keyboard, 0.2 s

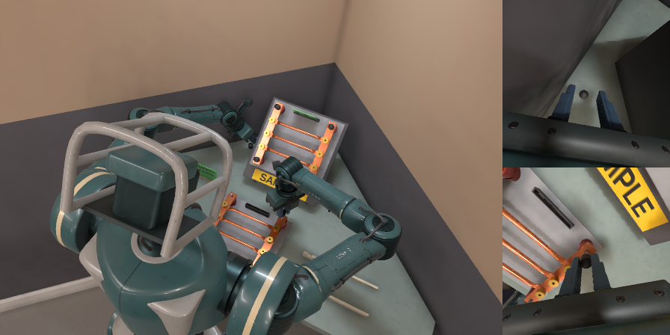R 119 1088 694, 0 100 0, 85 0 53, 17. L 16 1117 1037, 40 86 31, 62 0 -79, 36. Base. Camera 1178, 1 78 62, 100 -2 0

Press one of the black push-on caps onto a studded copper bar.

R> f5 x17
